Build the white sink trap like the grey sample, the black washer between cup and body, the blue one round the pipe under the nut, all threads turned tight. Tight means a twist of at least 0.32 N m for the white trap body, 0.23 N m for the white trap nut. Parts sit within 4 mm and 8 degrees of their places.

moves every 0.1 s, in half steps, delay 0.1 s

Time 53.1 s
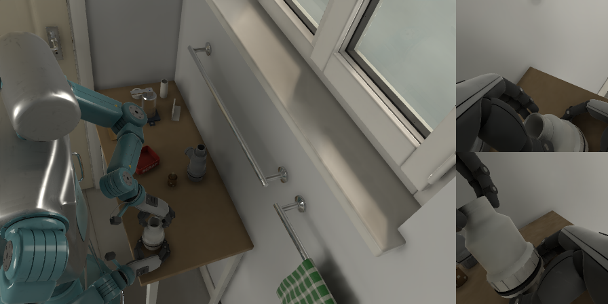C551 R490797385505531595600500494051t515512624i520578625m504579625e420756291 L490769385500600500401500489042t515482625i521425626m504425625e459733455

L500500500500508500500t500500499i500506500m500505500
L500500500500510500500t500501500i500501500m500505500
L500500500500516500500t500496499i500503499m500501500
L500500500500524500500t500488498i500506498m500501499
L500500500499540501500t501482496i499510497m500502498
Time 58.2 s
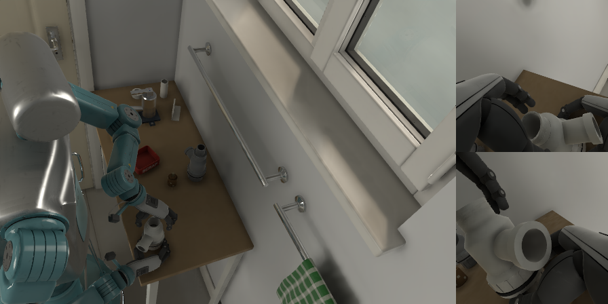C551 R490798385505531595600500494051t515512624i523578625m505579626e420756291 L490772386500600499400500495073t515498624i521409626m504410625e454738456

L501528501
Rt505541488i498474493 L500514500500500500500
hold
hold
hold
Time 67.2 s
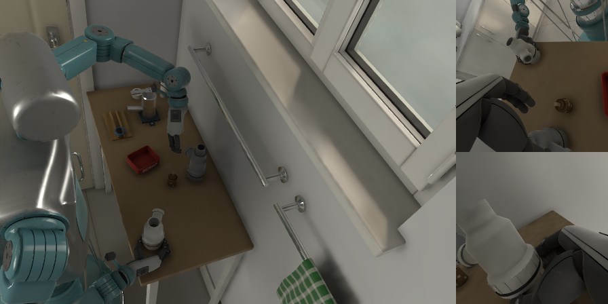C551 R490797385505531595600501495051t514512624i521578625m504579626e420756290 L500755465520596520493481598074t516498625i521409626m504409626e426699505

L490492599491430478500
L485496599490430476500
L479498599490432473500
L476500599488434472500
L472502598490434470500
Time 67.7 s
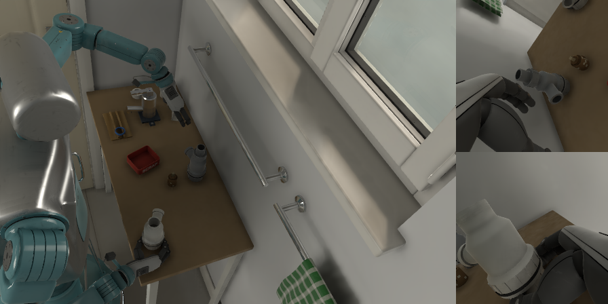C551 R490797385505531595600501495051t514512624i521578625m504579626e420756290 L497753491524593526433496575074t516498625i521409626m504409626e401697509

Rt503541488 L470504594488436472500
L473504588488440472500
L474504578491448475500
L477504567491454478500
L480504564493456479500
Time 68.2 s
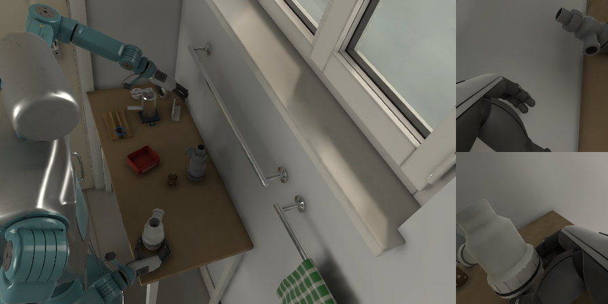C551 R490798385505531595600500495051t515512624i521578625m504579626e420756290 L489754516531589533407522528074t516498625i521409626m504409626e384692508

L480504567493456479500
L480502570491452478500
L477502572490450476500
L476500582491444472500
L473502591488438469500
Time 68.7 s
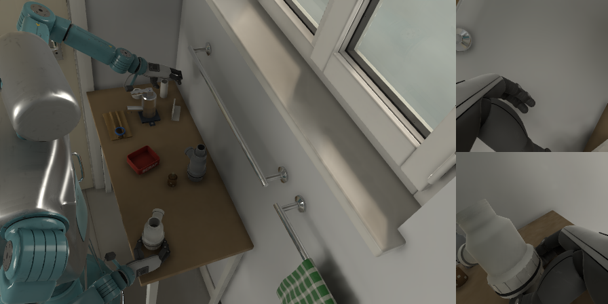C551 R490797385505531595600500495051t515512624i521578625m504579626e420756290 L484755533533586539410541487074t516498625i521409626m504409626e381691507

L473510591488434466500
L474518584488434466500
L480534564488438466500
L487550543487442468500e552536506
L493554521490454470500
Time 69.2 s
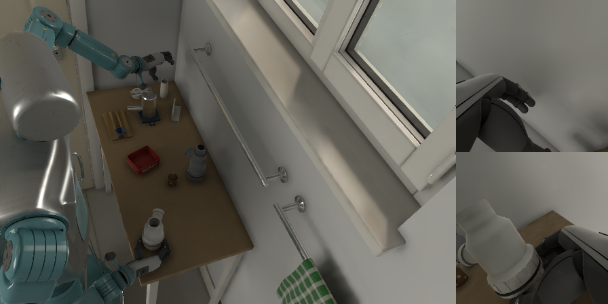C551 R490797385505531595600500495051t515512624i521578625m504579626e420756290 L477758555533581548446558439074t516498625i521409626m504409626e386696508

L499544510493466476500
L499530501496480487500
L500512500
hold
hold
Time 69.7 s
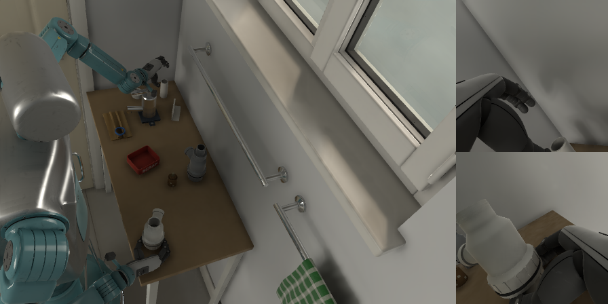C551 R490797385505531595600500495051t515512624i521578625m504579626e420756290 L476768559533579552475561425074t516498625i521409626m504409626e395702508

L503504503493500504500i500502500m500502500
L504508507485500510500t499494500i500507500m500508500
L506510511478500514500t499490500i500511500m500512500
L506512514472500517500t500490500i500511500m500511500
L507512515471500519500t500491500i500505500m500505500
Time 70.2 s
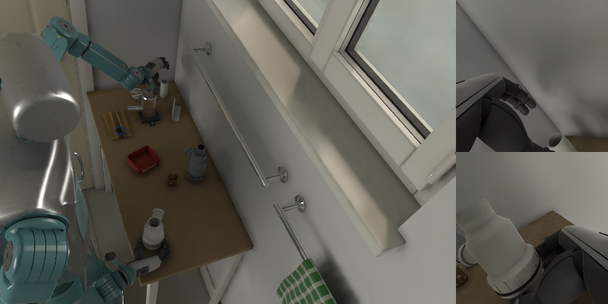C551 R490797385505531595600500495051t515512624i521578625m504579626e420756290 L476770560528585545471552419063t515493625i521415626m504415626e396702508

L509514514469500520500t500498500i500504500m500503500
L509516514469500520500t500498500
L509516514468500519500t500501500i500501500
L507514515468500519500t500493499i500505499m500503499
L509516514471500519500t500499500i500501500m500500499
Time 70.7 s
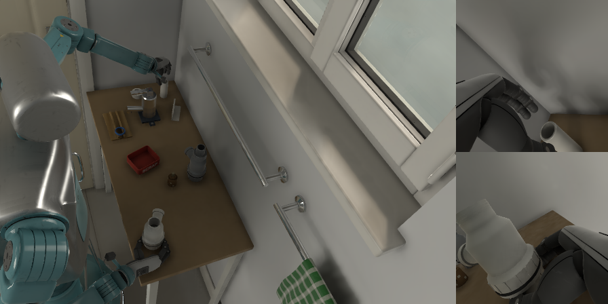C551 R490797385505531595600500495051t515512624i521578625m504579626e420756290 L478774563512597519465522409049t515487625i521422626m504422626e401701509

L509522511476500516500t500495499i500503499m500501499
L504528507483500512500t500501500i500498500m500499500
L501532504492500506500
L500536500
L500526500
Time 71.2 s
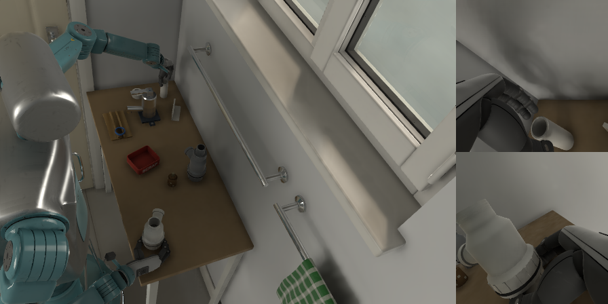C551 R490797385505531595600500495051t515512624i521578625m504579626e420756290 L479780565500600500464500407045t515483624i521423625m504423625e412703508

L500510500500500500500
hold
hold
hold
Lt500495500i500504500m500504500
hold
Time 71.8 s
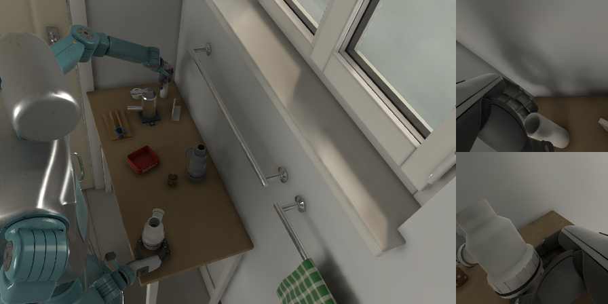C551 R490797385505531595600500495051t515512624i521578625m504579626e420756290 L479783564500600500464500407046t515484624i521423625m504423625e413705507

Lt500495500i500504500m500504500
Lt500495500i500504500m500504500
Lt500496500i500504500m500504500
Lt500496500i500504500m500504500
Lt500496500i500504500m500504500
Lt500496500i500504500m500504500
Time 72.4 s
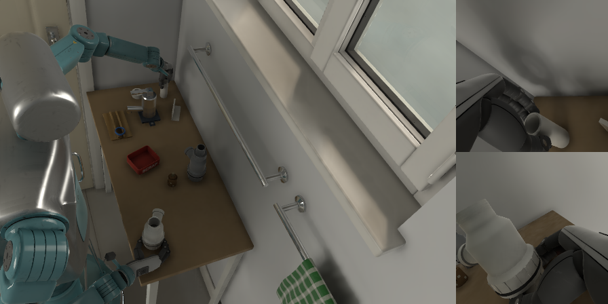C551 R490797385505531595600500495051t515512624i521578625m504579626e420756290 L479783564500600500464500407030t515476625i521431625m504431625e413705507

Lt500498500i500504500m500504500
Lt500501500i500499500m500504500
Lm500505500
Lt501490498i500505499m500501500
Lt502475493i500514496m500504498
Lt502473492i499516496m500505497
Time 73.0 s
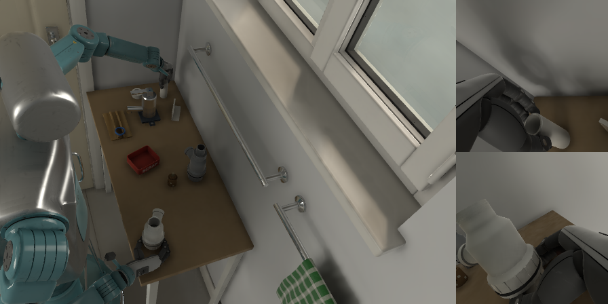C551 R490797385505531595600500495051t515512624i521578625m504579626e420756290 L479783565500600500464500407028t515476625i521431625m504435626e413705507

L501486499t502474491i499516495m500508496e497486503
L501462493t503474490i499518494
L507446473t503473490i499519494m501508497
L516446440500498500500i499520494
L526452413500496500500t503473490i499520493m501509497
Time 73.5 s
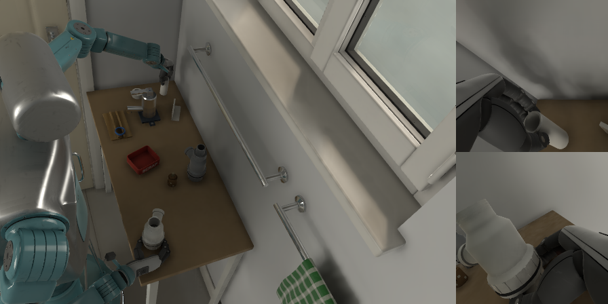C551 R490797385505531595600500495051t515512624i521578625m504579626e420756290 L479777562500600500464500407023t515472624i521432625m503435625e410701508

L530460401t504469487i499523492m501510496
L531468396499496501500t504465485i499525491m501511496
Rt504541488 L532470395499496501500t504465484i499525490m501512495
L531472393499496501500e524492498
L531472393499496499500e531492497
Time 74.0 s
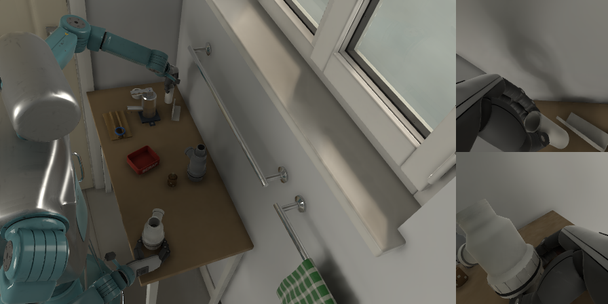C551 R490797385505531595600500495051t515512624i521578625m504579626e420756290 L487767537500600500467500406023t515471624i521432625m504435625e408698509

L531470393499496499500e538496495
L530470395499496501500e547500492
L530472395499496501500e556502488
L530472395e559500485
L525474394e562498482
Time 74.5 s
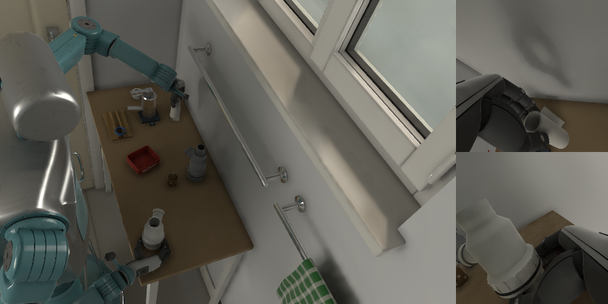C551 R490798385505531595600500495051t515512624i521578625m504579626e420756290 L495759509500600500471500404023t515471624i522432625m504435625e418697507

L522474391499504501500
L518476389499510501500
L515478389500514500500
L510480390500518500500
L505484388499522501500e555500469
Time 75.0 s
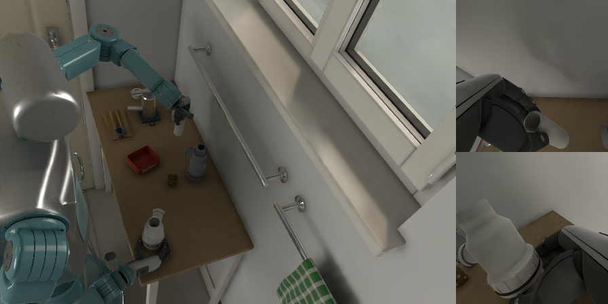C551 R490798385505531595600500495051t515512624i521578625m504579626e420756290 L500752481500600500465500406023t515471624i522432625m504435625e434697502

L500486388499526501500e553496468
L495488387500532500500e552484470
L491490391500536500500e552476464
L489492397499538501500t505465485i498526490e548462465
L484494401499538501500e543470464
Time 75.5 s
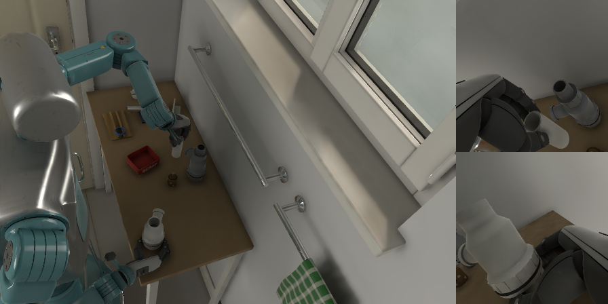C551 R490798385505531595600500495051t515512624i521578625m504579626e420756290 L500748451500600501443501418023t515471624i522432625m504435625e448695493

L483494403500538500500e542486463
L484494401500540500500e542496457
L486496403499540501500e540498456
L484496404499538501500e540500450
L483494403499538501500e540500447
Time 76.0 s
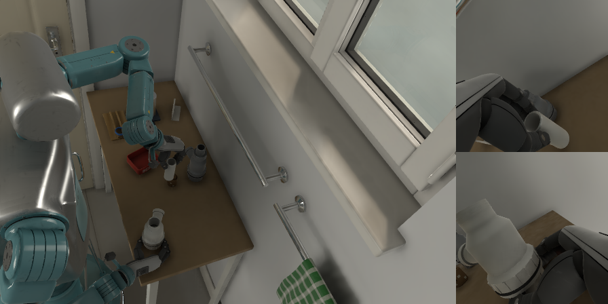C551 R490798385505531595600500495051t515512624i521578625m504579626e420756290 L496747425500600501418500443023t516472624i519432625m504435625e459691482

L484494401499540499500e537498444
L486494403499540499500e534496441
L484494404500538500500e533496440
L486494405499538501500e529496439
L487500418499532501500
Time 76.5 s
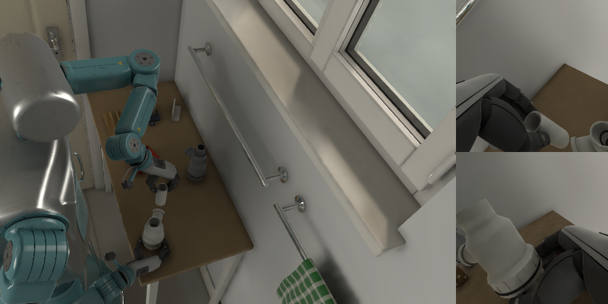C551 R490798385505531595600500495051t515512624i521578625m504579626e420756290 L492746400500600500403500475023t516472624i519432625m504435625e469690466

L491508441499524499500
L494512466499514499500
L497506486t502465485m500511495
hold
hold
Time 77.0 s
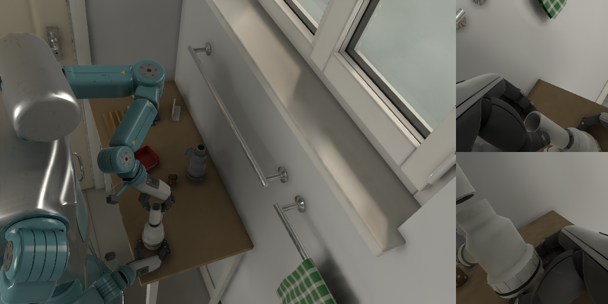C551 R490798385505531595600500495051t515512624i521578625m504579626e420756290 L489747386500600500400500494023t516472624i519432625m504435625e473691457

hold
L499504501497500500500t503462482i501528488m501512495
L497508503496500499500t503461482i501529488
L497510503496500496500
L496510501496500496500
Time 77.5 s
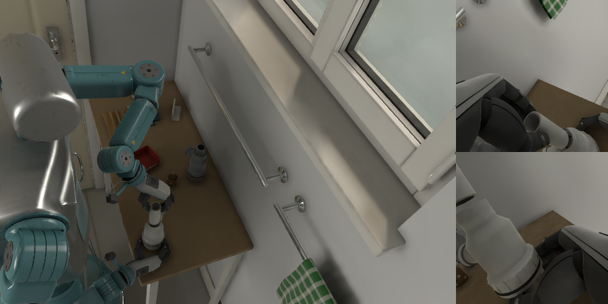C551 R490798385505531595600500495051t515512624i521578625m504579626e420756290 L489747386501600498400500494023t516472624i517432625m503436624e473692458

L497514500
Rt502541488 L500518500
L500522500
L499526501
L499532501
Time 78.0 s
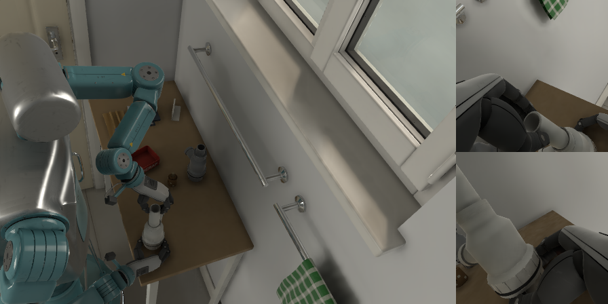C551 R490798385505531595600500495051t515512624i521578625m504579626e420756290 L489751386503600496400503493022t516472624i517432625m503436624e472695459

L499536501t502461482
L496540501e499516499
L496540501
L496542501
L497542500
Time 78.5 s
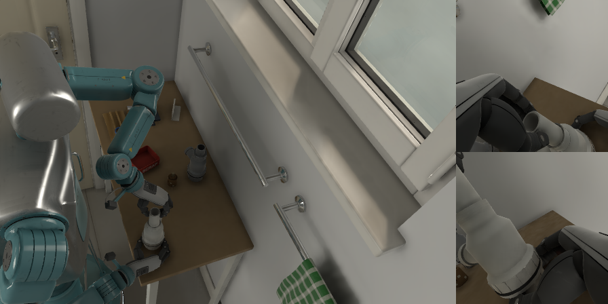C551 R490798385505531595600500495051t515512624i521578625m504579626e420756290 L489757387503600496400503493022t514471624i517432625m503435624e472697459

L497540500
L496538501
L496530501
hold
L496516499500502503500t507460481i503528490
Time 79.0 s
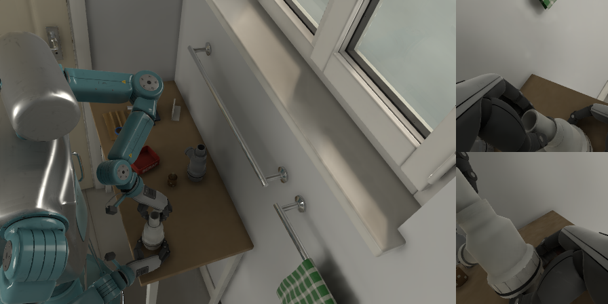C551 R490798385505531595600500495051t515512624i521578625m504579626e420756290 L489763387503600496400503493022t513471624i517432625m503436624e471701459

hold
hold
L499504499t507466484i494526490m501508497
L499496499t508470487i491524491m501506498
L501494499t509472488i492524491
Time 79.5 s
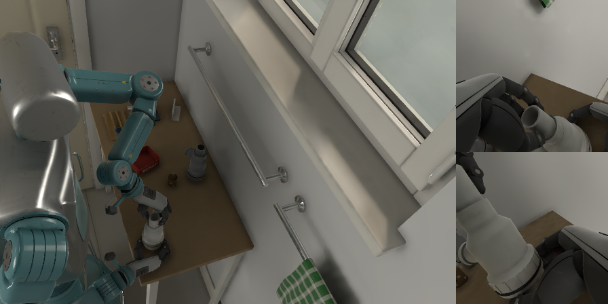C551 R490797385505531595600500494051t515512624i521578625m504579626e420756290 L488763387503600496400503494018t511468623i528432625m503438623e471702459

L503492500t509473489i496523491
Lt509474490i497523492m501506498
Lm501505498
Lt508475490
hold
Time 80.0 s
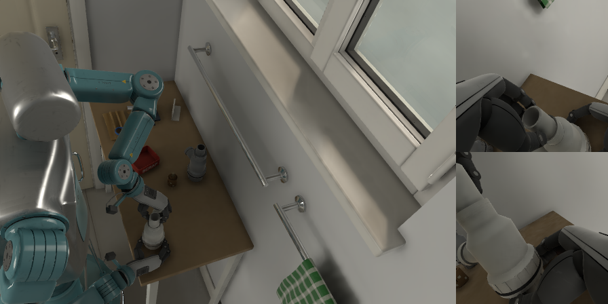C551 R490797385505531595600500495051t515512624i521578625m504579626e420756290 L489762387502600496400502494020t514469623i521431626m503439624e471701459

Lt505475490i500523492m501501499
Lt502487496i500512497
Lt499500500i501500500m500499500
L500496500t499501500i500499500
L500494500t500501500i500498500m499498501
Lt500501500i500498500m500497501
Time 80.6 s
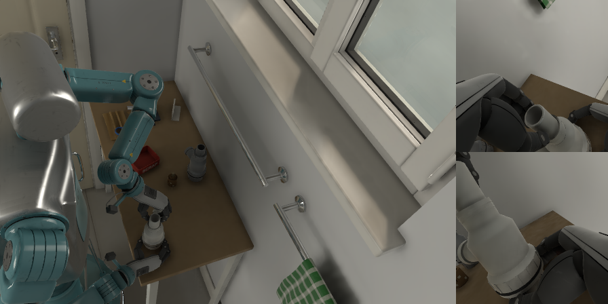C551 R490797385505531595600500495051t515512624i521578625m504579626e420756290 L489762387502600496400502494022t515471624i520429626m504440623e471701459

L500498500t500502500i500497500m500496500
L500498500t500510500i500493500m500490501
L500496500t500515500i501492500m500484501
Lt500511500i501495499m500483501
L500496500i501500500m500491501
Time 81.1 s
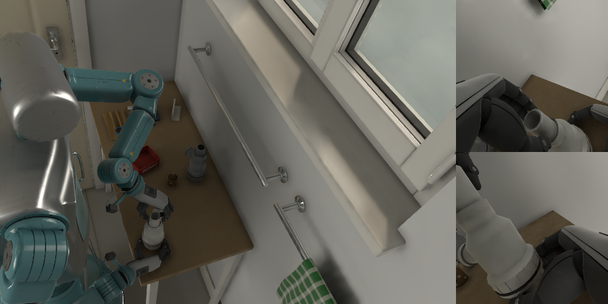C551 R490798385505531595600500495051t515512624i521578625m504579626e420756290 L489761387502600496400502494038t515479624i519422626m504429624e471701459

L500492508501498499500t500501501m500498501
L502486524503498497500i501501500m500502500e497480514
L504490548506496497500t500499500m500502500
L504504576508494494500
L506516595511492491500
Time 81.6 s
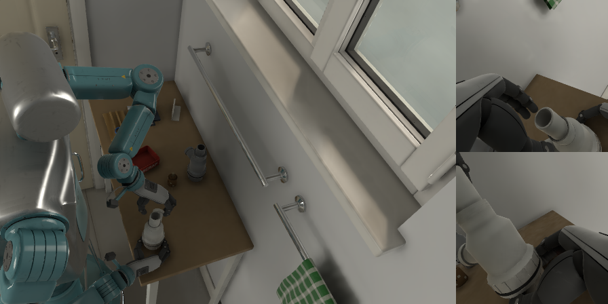C551 R490798385505531595600500495051t515512624i521578625m504579626e420756290 L489759392504600498400504493048t515485625i521422625m504422625e471697463

L504522602511492491500e463492567
L504522602513492493500e460488567
L506520603514492491500e456490563
L504522602514492491500e453496560
L499522602513492490500e449498559
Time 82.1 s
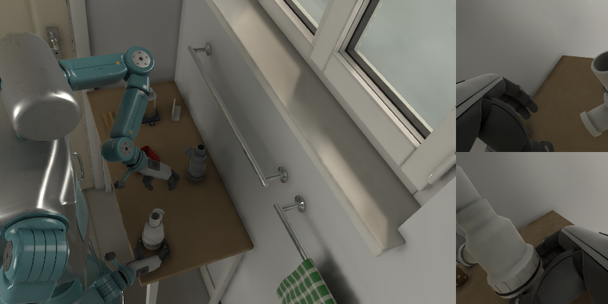C551 R490798385505531595600500495051t515512624i521578625m504579626e420756290 L491764418511599509402513487047t515484624i521422625m504422625e461696480

L492522601513492490500e444500557
L482522599513492490500e432514559
L473524597513490490500e412536562
L463526595513490490500e393552561
L453524591514492488500e382552553
